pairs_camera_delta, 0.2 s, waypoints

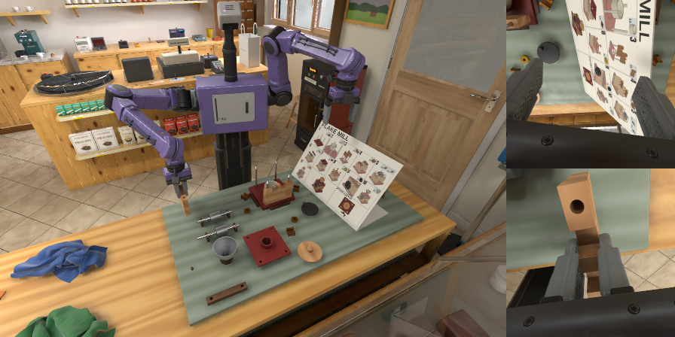R -283 97 1030, 1 81 59, -91 25 -33, 20. L 328 -189 994, 1 81 59, 98 -11 14, 94. Base. Camera 816, -1 -81 -59

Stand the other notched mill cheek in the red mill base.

R: position x=+55 y=-42 z=+2 rotation rx=-0.1 ry=-11.0 rz=-8.0 grip=-20 | L: position x=+1 y=+0 z=+0 rotation rx=+0.0 ry=+0.0 rz=+0.1 | base forward=+0 left=+0 turn_left=+0.0
